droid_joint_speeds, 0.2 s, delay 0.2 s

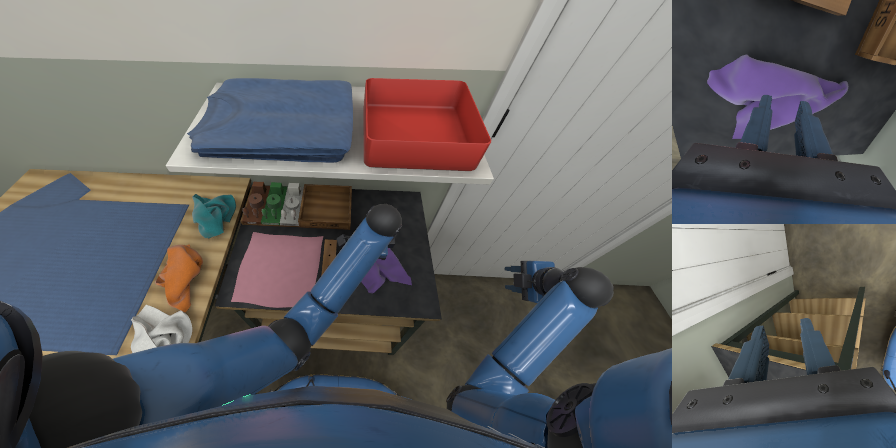R joints 45 3 117 20 -98 -128, 434 -460 111, 48 0 -88, -88 0 -48, 38. L joints -39 22 93 -9 -105 -53, 503 -81 108, 24 0 -97, 97 2 23, 29. Torso joints 619. Head 3 54. Camera 103 3 794, 58 3 -81, 5 -100 0

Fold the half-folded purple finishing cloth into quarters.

[0.00, 0.00, 0.00, 0.00, 0.00, 0.00, 0.59, -0.07, -0.01, -0.05, 0.09, -0.11, 0.71, 0.69, 0.000, 0.00, 0.00]
